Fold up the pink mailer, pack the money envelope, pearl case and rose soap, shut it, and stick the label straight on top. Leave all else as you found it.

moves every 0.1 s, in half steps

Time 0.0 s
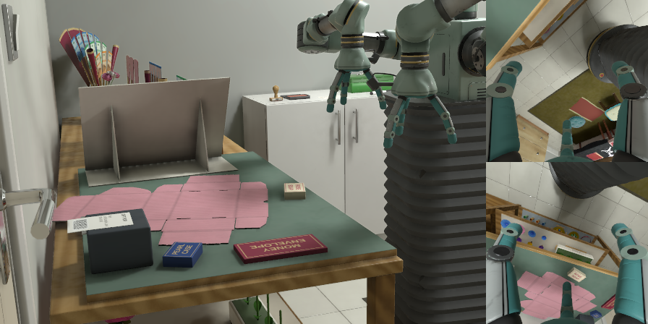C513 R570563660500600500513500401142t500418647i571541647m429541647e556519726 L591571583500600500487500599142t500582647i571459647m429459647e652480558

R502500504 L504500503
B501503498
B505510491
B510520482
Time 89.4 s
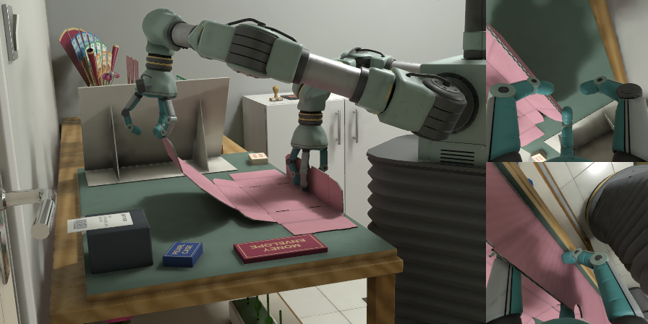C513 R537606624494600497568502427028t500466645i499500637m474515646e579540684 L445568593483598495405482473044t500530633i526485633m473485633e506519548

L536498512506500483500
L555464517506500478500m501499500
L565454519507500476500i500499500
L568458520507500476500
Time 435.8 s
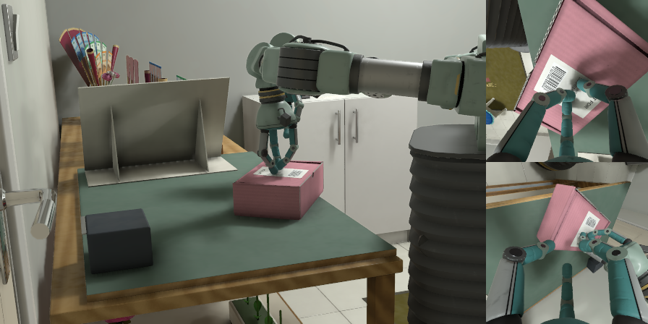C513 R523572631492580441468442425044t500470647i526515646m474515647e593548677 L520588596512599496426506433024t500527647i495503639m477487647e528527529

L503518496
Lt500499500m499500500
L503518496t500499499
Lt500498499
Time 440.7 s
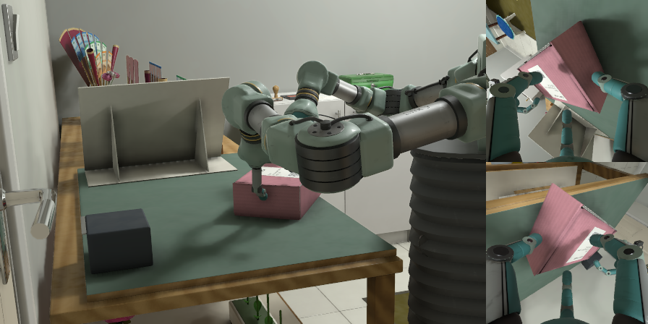C513 R528587619473574439479433428085t500448647i543524646m457525646e605569680 L511587573517574565471567431087t500552647i544474647m455474647e532555472

R490506474m497502500 L509506525
R482500480 L494500515i501500500
R470498487 L478498505
R461498492 L463496500
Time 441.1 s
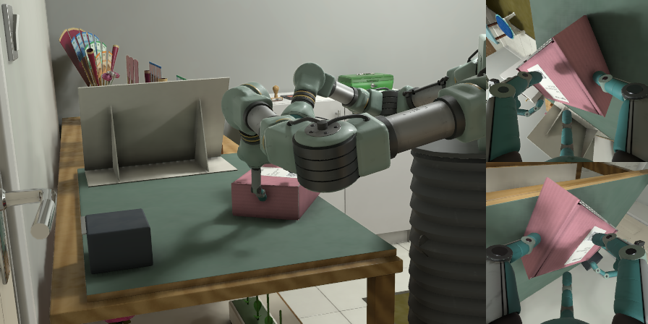C513 R525588617473575439479434428089t500446647i545526646m456526646e602570677 L510588576517574565471566431088t500553646i545474647m455474647e531555475

R454498491t500502500 L457498496
R454498491 L455498497
R457496496t500503500 L458498494t500498500
R475490514t500504500 L465490478
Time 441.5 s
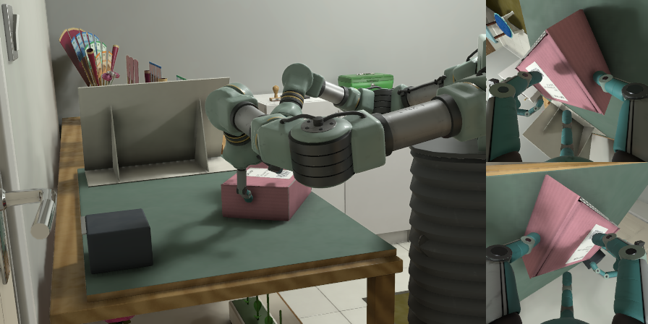C513 R517588616473575439479434428089t500446647i545526646m455526646e596568674 L502588575517574565471567431089t500553646i545474647m455474647e530554478

R496480534 L473480460t500497500
R512464542t500504500 L481464453t500498500
R517446539t500501500 L488448458t500500501
R517426534t500499500 L491426464t500501500
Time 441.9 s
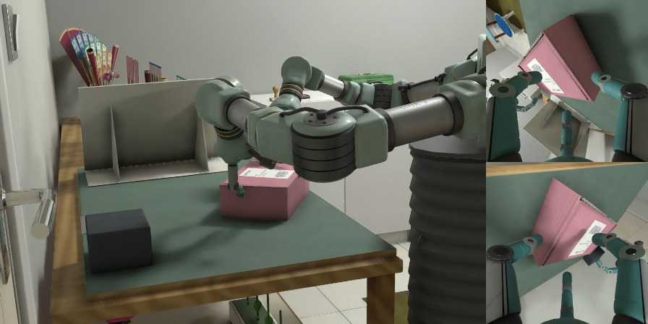C513 R518582622473574439479434428087t500450647i545526646m455526646e597565676 L499582568517574565471567431087t500552647i545474647m455474647e530551474

R513414532 L492414468
R509432525 L494432476
R507460512t500499500 L498460488
R504486503
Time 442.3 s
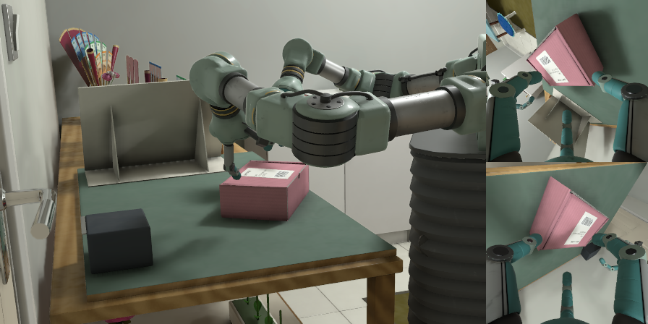C513 R519573626473574439480433428087t500448647i545526646m455526646e597558679 L498573565517574565471567431088t500552647i545474647m455474647e530545472

hold
hold
hold
hold
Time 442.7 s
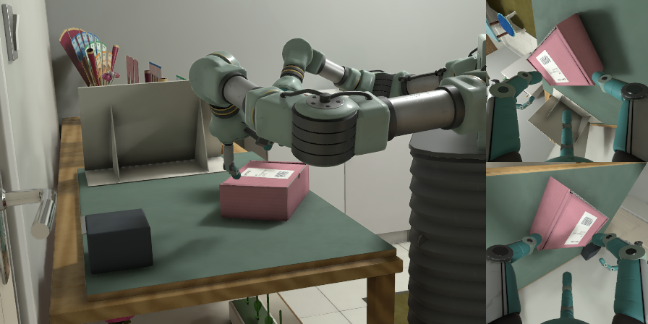C513 R519572626473574439479433428088t500448647i545526646m455526646e597558679 L497573565517574565471567431088t500552647i545474647m455474647e530545472

hold
hold
hold
hold
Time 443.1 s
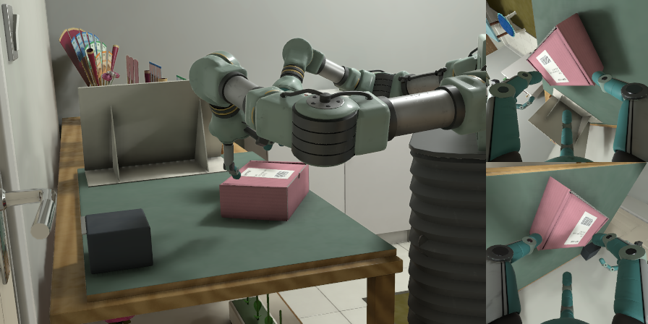C513 R519572626473574439479433428088t500448647i545526646m455526646e597558679 L497573565517574565471567431088t500552647i545474647m455474647e530545472

done
